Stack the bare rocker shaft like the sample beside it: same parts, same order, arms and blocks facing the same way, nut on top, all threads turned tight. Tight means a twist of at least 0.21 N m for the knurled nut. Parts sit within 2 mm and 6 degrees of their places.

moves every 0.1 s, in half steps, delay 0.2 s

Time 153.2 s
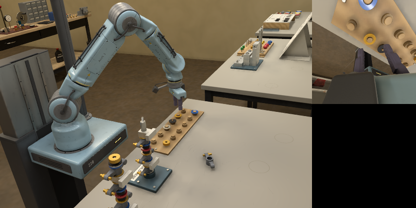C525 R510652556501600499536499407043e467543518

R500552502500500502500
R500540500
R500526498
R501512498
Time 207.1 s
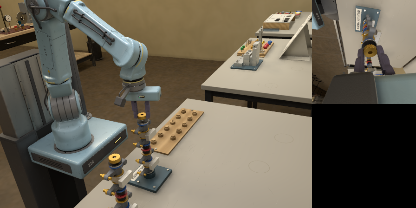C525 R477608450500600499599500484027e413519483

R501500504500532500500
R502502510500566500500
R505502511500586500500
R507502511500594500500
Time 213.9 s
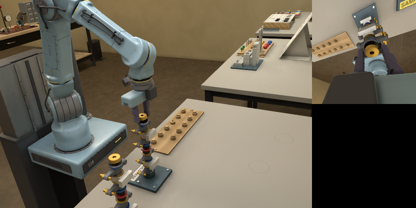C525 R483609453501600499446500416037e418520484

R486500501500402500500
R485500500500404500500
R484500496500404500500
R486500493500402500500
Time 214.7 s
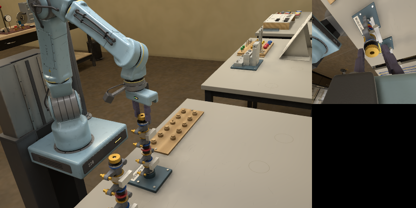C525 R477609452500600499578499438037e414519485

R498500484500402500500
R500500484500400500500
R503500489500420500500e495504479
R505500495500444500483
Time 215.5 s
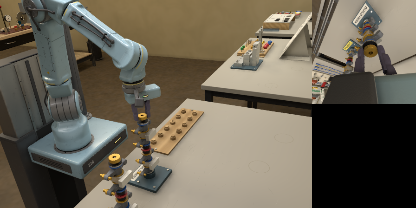C525 R477609448500600499590500544029e412520480

hold
R499500504500534500500
R498500509500570500500
R499500511500588500500
R499500513500596500490
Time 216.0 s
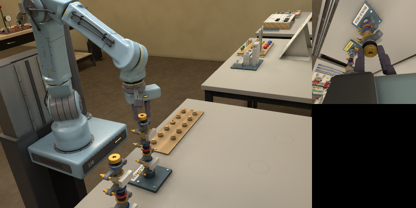C525 R477609448500600499594500534028e412520480

R501500512500596500500
R503500512500596500500
R505500511500596500500
R507500511500596500500
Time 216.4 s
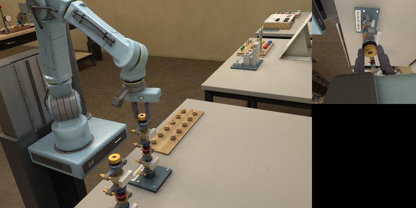C525 R477609451500600499594499466027e413519484

R508500508500596500500
R510500506500598500500
R510500506500596500500
R511500503500598500500
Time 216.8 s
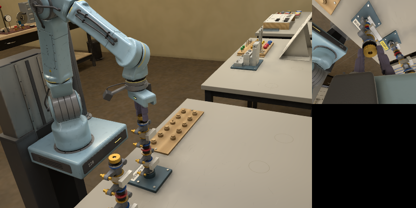C525 R479609453500600499547499412027e415519485

R511500501500598500500
R512500499500598500500
R512500497500602500500e508502492
R509500496500598500500
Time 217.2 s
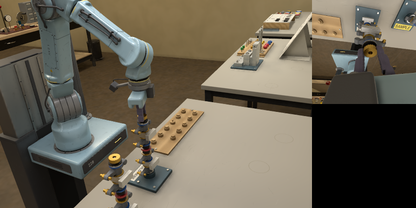C525 R481609453501600499476499403027e417519486

R507500496500574500500
R503500497500548500500
R504500499500538500500
R502500500500534500500
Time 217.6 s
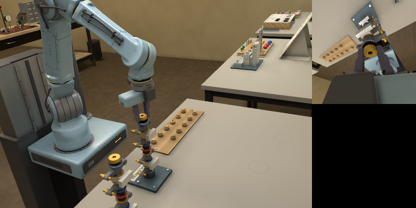C525 R483609452501600499420500440027e419520484

R502500500500534500500
R501500498500534500500
R503500497500544500500
R502500493500568500500
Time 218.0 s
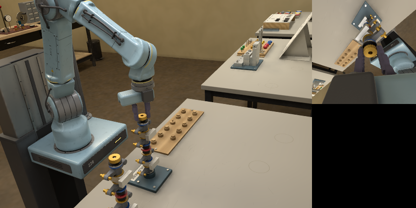C525 R484609451501600499407500463027e420520485

R502500491500592500500
R499500490500604500500
R497500488500606500500
R494500491500606500500
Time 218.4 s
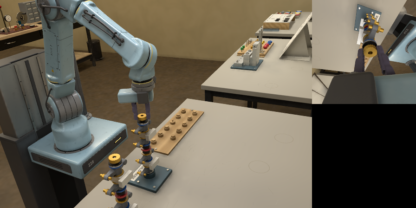C525 R484609449501600499401501512027e421520485

R492500492500606500500
R492500494500588500500
R495500497500558500500
R496500499500540500500
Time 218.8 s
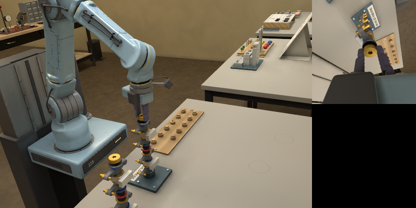C525 R482609447501600499439501580027e422520486

R498500499500536500500
R496500499500536500500
R496500499500534500500
R496500499500538500500
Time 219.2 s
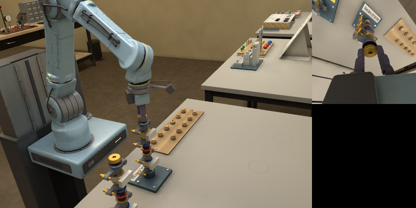C525 R481609446501600499472501596027e422520487

R494500500500562500500
R490500501500586500500e490498502
R490500502500582500500
R492500502500560500500
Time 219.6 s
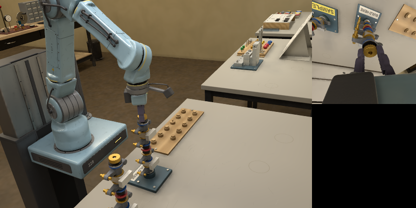C525 R480609446501600499507501600027e421520488

R496500501500534500500
R498500500500514500500
hold
hold
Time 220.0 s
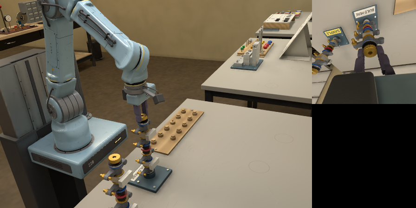C525 R479609447501600499551500586027e420519488

R500500500500500500510
hold
hold
hold
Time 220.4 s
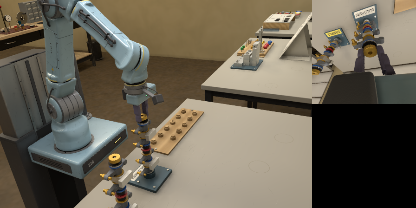C525 R479609447501600499553500585031e420519488

R501500498500490500500
R503500495500462500500
R506500492500432500500
R511500493500414500500
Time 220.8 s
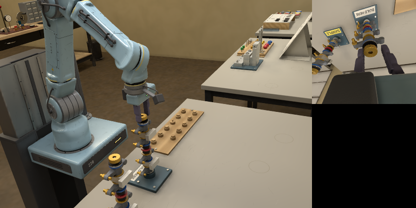C525 R479609446501600499547500589037e420519488

R514500499500402500500
R515500502500396500500
R516500504500392500500
R514500507500392500500
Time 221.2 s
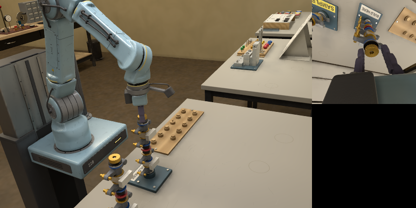C525 R481609446501600499482501598037e421520486

R511500512500394500500
R510500514500394500500
R508500515500392500500
R503500514500394500500
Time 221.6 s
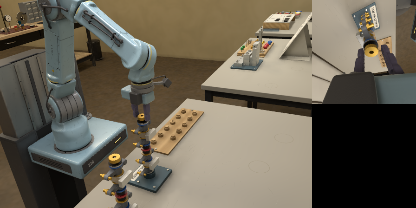C525 R484609448501600499416501554037e422520485

R500500515498394500500
R498500515498394500500
R496500516500398500500
R491500515500396500500e485498498
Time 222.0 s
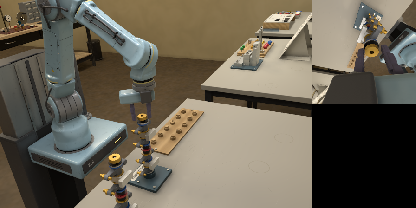C525 R485609451501600499403500477037e421520485

R488500511500396500500
R487500507500400500500
R487500507500402500500
R486500503500402500500
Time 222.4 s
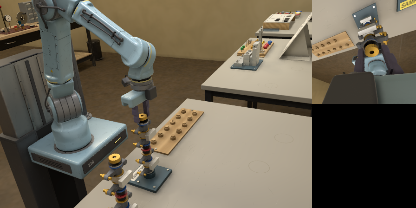C525 R483609453501600499447500415037e418520485

R486500501500402500500
R485500498500404500500
R486500495500404500500
R488500493500406500500
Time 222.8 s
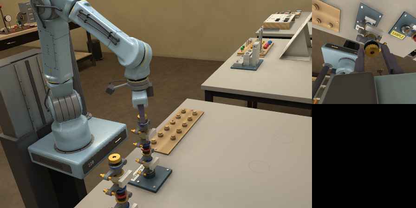C525 R480609454501600499518499402037e416519485

R489500490500406500500
R489500490500402500500
R493500487500404500500
R495500487500402500500
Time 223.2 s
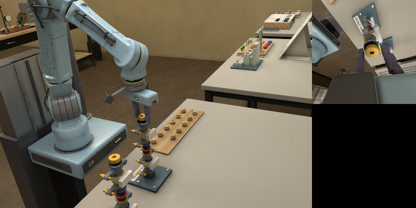C525 R477609452500600499579499438037e414519485

R496500484500400500500
R500500485500400500500
R505500488500416500500e494504477
R506500492500440500483
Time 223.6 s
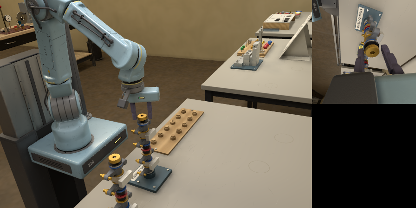C525 R476609449500600499600500508037e413519483

R505500497500466500500
hold
R500500502500498500500
hold
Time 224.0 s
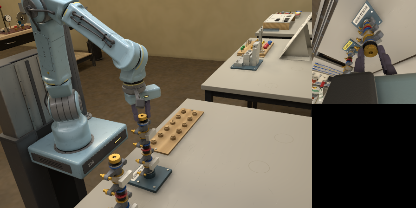C525 R477609448500600499589501545029e412520479

hold
R499500504500532500500
R498500509500566500500
R499500511500586500500
R499500513500598498500
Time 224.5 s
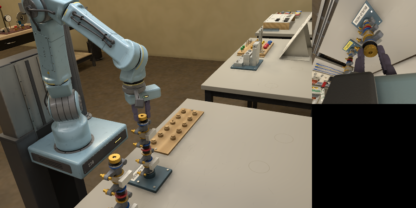C525 R477609448500600499593500537029e412520480

R501500512500598498500
R503500512500598500500
R504500509502596500500
R506500509502600500500
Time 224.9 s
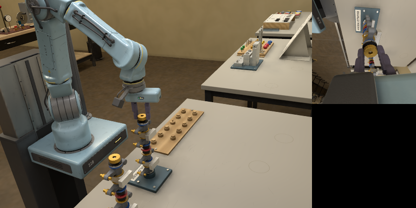C525 R477609451501600499595499469028e413519484

R506500509500598500500
R508500506500596502490
R507500504500588502500
R505500503500562500500
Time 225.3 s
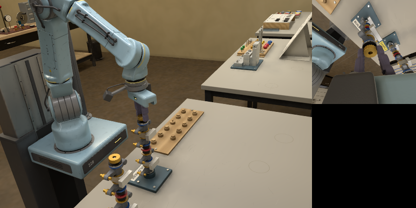C525 R479609453501600499550498413028e415519486

R502500501500542500500
R502500501500534500500
R502500501500534500500
R502500501500532500500
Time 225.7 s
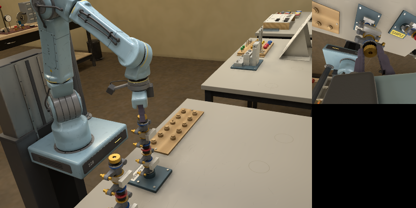C525 R481609453501600499502499400027e416519486

R502500501502534500500
R504500501502552500500
R506500499500578500500
R507500496502594500500e508502492
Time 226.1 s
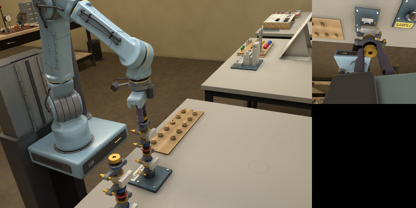C525 R481609453501600499476499403027e417519486

R507500494502600500500e508502490
R507500494502590500500
R503500497502564500500
R501500498502544500500
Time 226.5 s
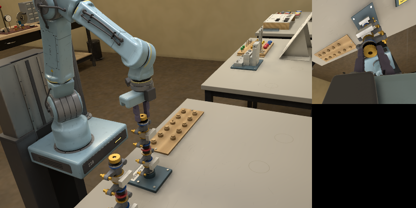C525 R483609452501600499422500437027e419520485

R501500498502536500500
R501500498502534500500
R502500500500534500500
R501500498500544500500
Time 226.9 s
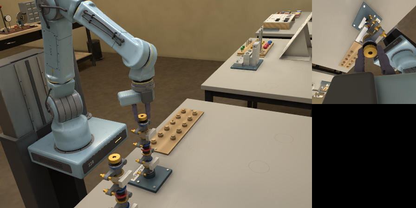C525 R484609450501600499404500472027e420520484

R500500494502570500500
R500500492502586500500
R499500494500570500500
R499500496500546500500
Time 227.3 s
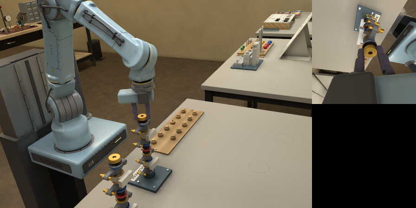C525 R484609449500600499400501510027e421520484

R500500498500536500500
R500500498500536500500
R500500498500536500500
R497500497500542500500
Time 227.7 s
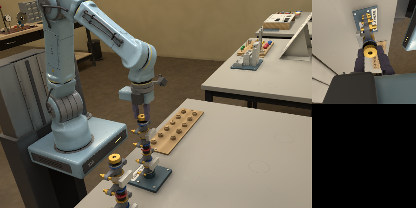C525 R483609448500600499413501549027e421520485

R495500495500568498500
R492500494500594498500
R490500494500604500500
R489500497500600500500
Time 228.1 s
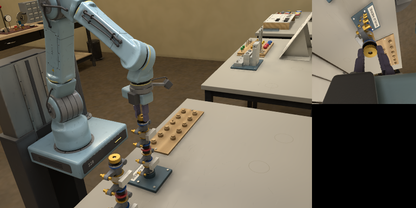C525 R482609447500600499437501578027e422520486

R491500498500574500500
R496500499500548500500
R496500499500538500500
R496500501500534498500
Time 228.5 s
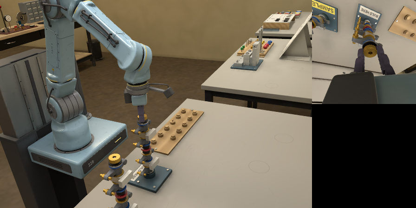C525 R480609446500600499500501600027e421520487

R496500501500534498500
R496500499500534500500
R496500501500536500500
R496500501500538500500
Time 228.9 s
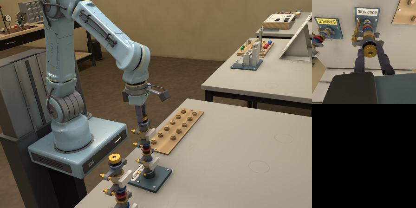C525 R479609446501600499527501596027e421519488

R496500501500528500500
R498500500500512500500
hold
R500500498
